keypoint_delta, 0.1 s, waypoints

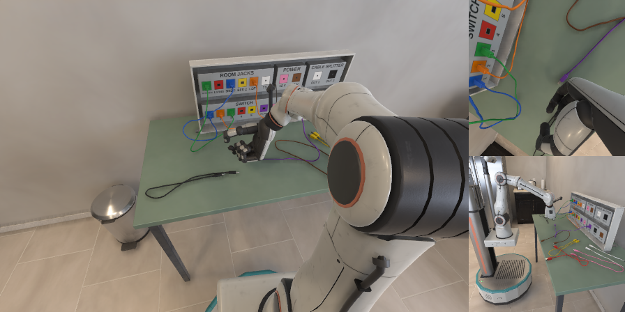R -31 475 542, -95 31 -1, 30 94 18, 12, tips 24 42 155, 25 91 157, 9 61 105, -14 57 94, -30 55 84. Base. Camera 583, 0 70 72, 100 0 0

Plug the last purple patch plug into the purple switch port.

R510493509509530480511518484t500500500i500500500m500501501r500499499l500500500 B500500500
